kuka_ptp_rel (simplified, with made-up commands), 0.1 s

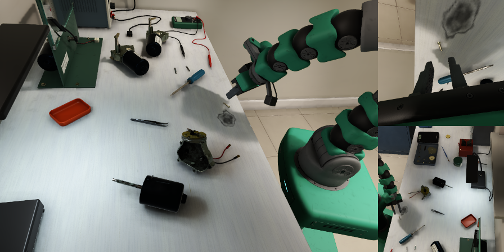R joints -2 -5 -13 35 8 12 39, 380 -85 859, 35 -35 -87, 71 71 0, 28. Torso joints 65. Camera 484 557 1317, 3 -71 -71, -98 -15 11

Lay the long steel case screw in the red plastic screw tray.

PTP_REL {A1 0.32, A2 -0.03, A3 -0.07, A4 -0.06, A5 0.38, A6 0.09, A7 -0.58}
SET_torso({t1 -9.3})
